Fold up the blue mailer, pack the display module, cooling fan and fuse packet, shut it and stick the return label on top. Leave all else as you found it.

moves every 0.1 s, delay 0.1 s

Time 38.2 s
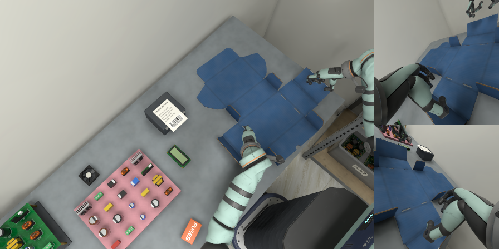C571 R621744374494599486407499537030t513510591i513569591m505537562e667740317 L552744318515599504517501401030t512490591i513431591m506464562e516718230

hold
hold
hold
Lt501500501i500499502m500500501
Lt502503506i500495508m499499510
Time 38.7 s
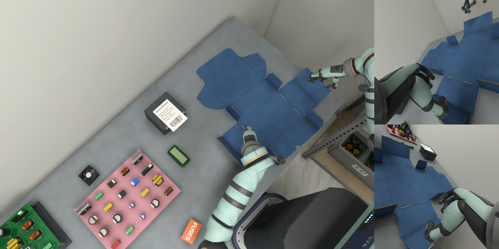C571 R622743374496599488406500535030t513510591i513569591m505537562e668740318 L552743318513599502515500401030t513490591i513431591m506464563e516717230

Lt502510512i502487513m498492527
Lt500517511i504485511m498468539
Lt500517506i504489505m499450531
Lt500510501i503495501m500461516
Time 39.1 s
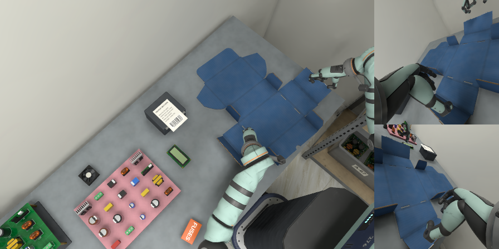C571 R622743374496599488406500535030t513510591i513569591m505537562e668740318 L552743318513599502515500401067t514506604i516414605m503437603e516717230

Lt499504500i502497500m500476502
Lt499502500m500489500
hold
hold
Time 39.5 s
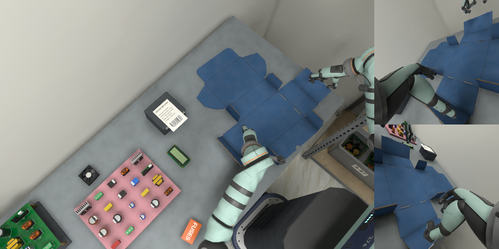C571 R622743374496599488406500535030t513510591i513569591m505537562e668740318 L552743318513599502515500401080t513510603i518411604m503411606e516717230

Rt500499501i500501502m500500501
Rt501496507i500506509m499501513
Rt501489512i502514513m499512531
Rt500483511i503514510m498538539
Rt500485506i505510504m499550529
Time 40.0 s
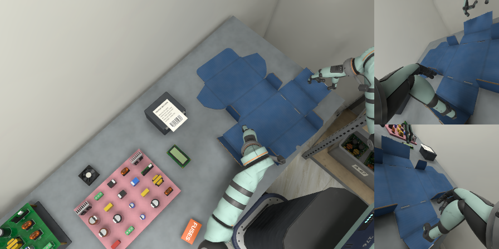C571 R622743374496599488406500535053t514499603i514583604m504548593e668740318 L552743318513599502515500401080t513511603i518411604m503411606e516717230

Rt499491501i502503501m499536512
Rt499496499i502503499m500520501
Rm500509499
hold
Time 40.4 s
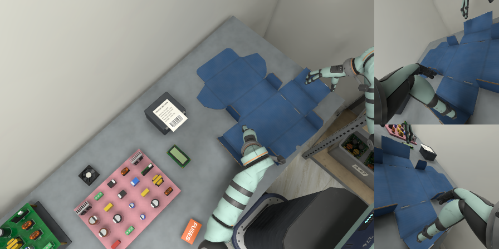C571 R622743374496599488406500535081t513490603i517586605m503587605e668740318 L552743318513599502515500401080t513511603i518411604m503411606e516717230

Rm500503500
Rt500503501i500501500m500498500 Lt500496501i500501500m500501499
R495499501500495500500t500511501i500495500m500492500 L504499497501504503500t500489501i500507501m500506499
R488499504501489500500t500516501i500490500m500487500e488495510 L510499496502510506500t500484501i500512501m500511500
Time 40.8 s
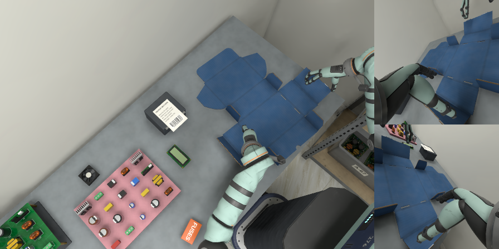C571 R621743374496599487405500532080t513493604i517584606m503586605e667739318 L553743318511599502512501401079t513506604i518415606m503413605e516717230

R483499506501486500500t500514500i500490499m500487500e484493514 L515500495503514508500t500487500m500512500
R481499506501484500500t500511500i500491499m500488500e484490516 L517500494504517509500t500488500m500512500
R481499506501482500500t500512500i500489500m500488500e484488517 L517500493504518510500t499487500i500506499m500512500
R481498507501482500500t500507500i500487500m500488500 L517500493504517510500t499492500i500509499m500512500
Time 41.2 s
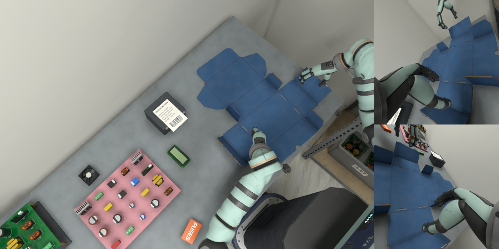C571 R613743378499599488400500508048t513510605i517571605m503570605e660735325 L559743316498600507487506401050t513490605i518425606m503428605e516717230

R480498507501483501500t500506500i500493500m500493500 L517501493504517510500t500495500i500510500m500511500
R480499506502483501500t500504500i500495500m500495500 L517501494504517510500t500497500i500510500m500505500
R480499506502482500500i500497500m500497500e486483517 L517501494504517510500t500497500i500505500m500504500
R481499507501483500500t500501500i501500500m501500500e486481518 L517501493504517510500t500497500i500504500
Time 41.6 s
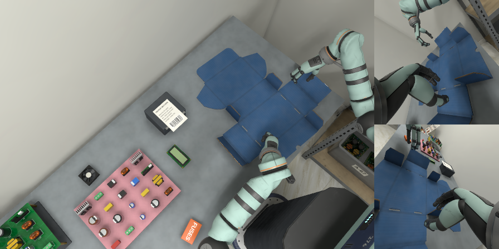C571 R604744381502599489402500481033t513516605i517562605m503562605e654728333 L566745314485598515461508408034t512484605i518437605m503437605e516717231

R481499507501483500500t500510498i500493499m500496499 L517501493504517510500t501495499i500504499m500503499
R481499506502483500500t500502500i500499500m500499500 L516501493504517510500t500501500i500501500m500501500
R480499506502483501500t500509498i500494499m500497499e479476515 L516501493504517510500t500501500
R480499506501483500500t500497501i500502501m500501501e478473515 L516501493504517509500t500501500
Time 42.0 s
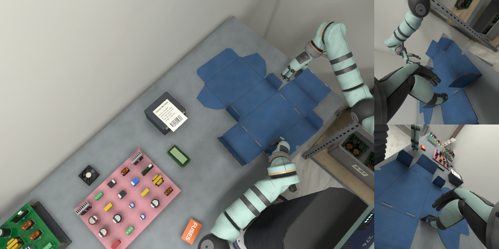C571 R595745385504600491411500455025t513521604i518558605m504560605e645719340 L574745312475593527437505422030t513482604i518439605m503439605e516715233

R483498506501484500500e474473512 L515501493503516509500
R485498505501486500500 L513500494503514508500
R490498502501490500500 L509499496502509505500i500501500
R496498499 L504499497501504502500
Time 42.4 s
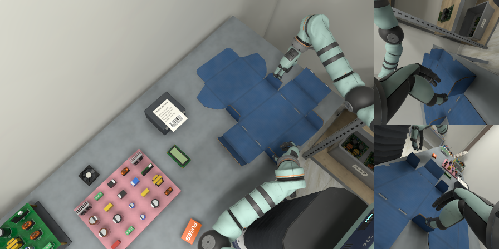C571 R589745388506600493422500438029t513519605i518560606m504561606e635708344 L579746310471588536423500437030t513482604i518439605m503439605e516714235

hold
hold
hold
hold
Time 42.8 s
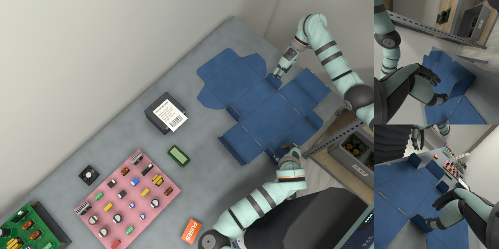C571 R589745388506600493422500437029t513518605i518560606m504561606e635708344 L579746310471588537422500438030t513482604i518440605m503439605e516714235

R501505498 L497506502
R501513497 L495513505
R501518496 L495516506
R502519497 L494518507
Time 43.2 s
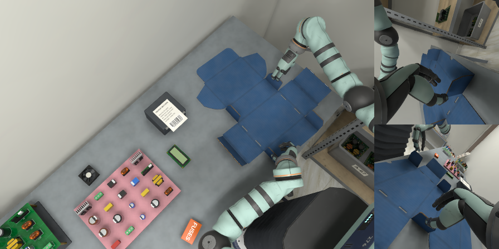C571 R589751388506600493422500437029t513518605i518560606m504561606e635710343 L577751312471588537422500437030t513482604i518440605m503439605e517715234

R503517497 L494517506
R502514497 L495513505
R501507497 L498507503
hold
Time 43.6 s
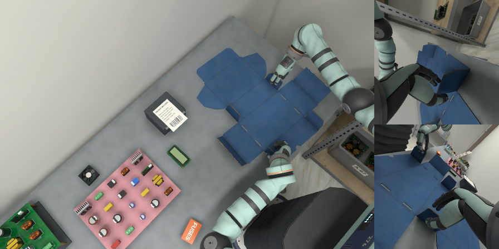C571 R590757387506600493422500437029t513518605i518560606m504561606e635711342 L575758315471588537422500438030t513482604i518440605m503439605e518717234

R500498498
hold
hold
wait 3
R500497497
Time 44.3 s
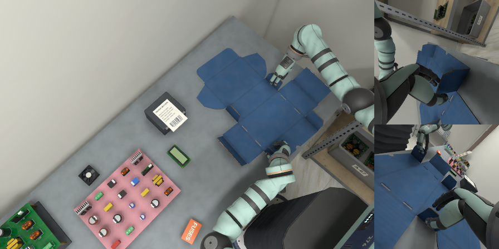C571 R590758387506600493422500437029t513518605i518560606m504561606e635711342 L576758315471588537422500438030t513482604i518440605m503439605e518717234

hold
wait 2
Rt500506500i500493500m500494500 Lt500496500i500505500m500505500
hold
Rt500506500i500493500m500494500 Li500505500m500505500
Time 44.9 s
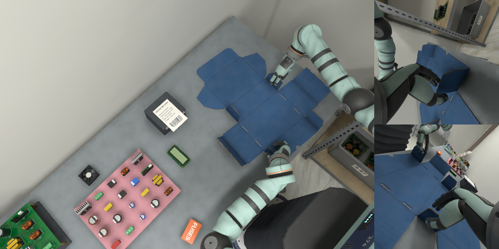C571 R590757387506600493422500437024t513521605i518557606m504558606e635711342 L576758315471588537422500438026t513480604i518442605m504442605e518717234

Rt500505500i500493500m500494500 Lt500497500i500505500m500505500
Rt500505500i500493500m500494500 Lt500497500i500505500m500505500
Rt500505500i500492500m500494500 Lt500497500i500506500m500505500
Rt500505499i500492499m500494499 Lt500497500i500506500m500505500
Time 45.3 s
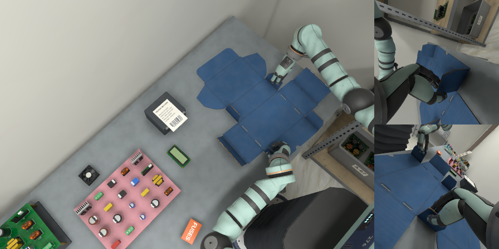C571 R590757387506600493422500437010t513527605i518549606m504551606e635711342 L576758315471588537422500438016t513477604i518448606m504448605e518717234

Rt499505500m500494500 Lt500496500i500506500m500505500
Rt499505500m500494500 Li500506500m500505500
Rt499500500m500497500 Lt499496501i500506500m500505500
Rt501511495i499490496m500498497 Lt499496500m500505499
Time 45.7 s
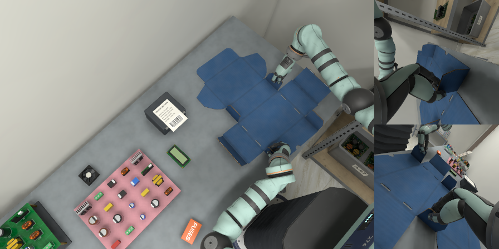C571 R590757387506600493422500437001t513531605i518544606m504544606e635711342 L576758315471588537422500438006t513473604i518455606m504454606e518717234

Rt503523489i498483492m500494496 Lt500495500m500504500
Rt505531482i498478487m501492494 Lt500495500
Rt504529484 Lt501487495i499509496m500503498
Rt504529484i497477488m500492496 Lt503476489i498517492m500506496
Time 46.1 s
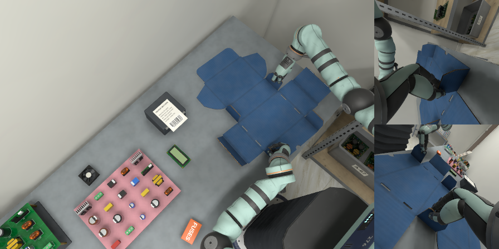C571 R590757387506600493422500437000t513533604i518542605m504543604e635711342 L576758315471588537422500438000t513471605i518458605m503458606e518717234

Lt504468482i497523487m501510493
R501499497 L499500499i497521488m501508495
R502501497 L499502499t504468482i497522487m502508495
R502502496502500501500 L498503500498500499500t504468483
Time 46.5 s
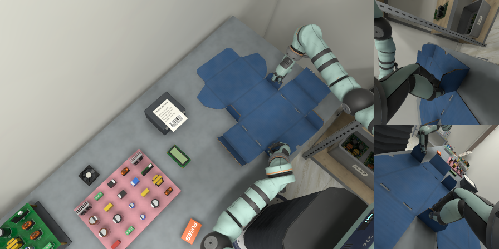C571 R590758387506600493422500437000t513533604i518542605m502543604e635711342 L575758315471588537422500437000t513469604i518459605m503459604e518718234

R503501495504500503500 L497502502495500496500t504469483
R504501494505500505500 L495501504492500494500
R505501494507500506500 L493500507489500492500
R506501493509500507500 L492500509487500490500
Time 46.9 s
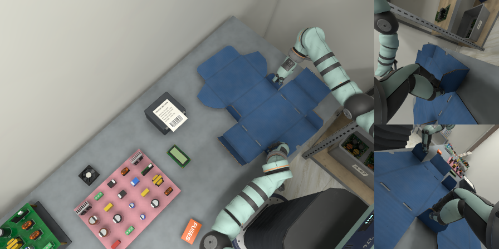C571 R590757386500600500422500438000t512533604i518542605m502543604e640720338 L575758316477593529422500438000t513469604i518460605m503459603e517713237

R507502492511500508500 L491501510486500489500
R508502491512500510500 L491502510485500489500
R509502490513500511500e514528474 L490502510484500488500
R509503489512499509500 L490503511488500490500
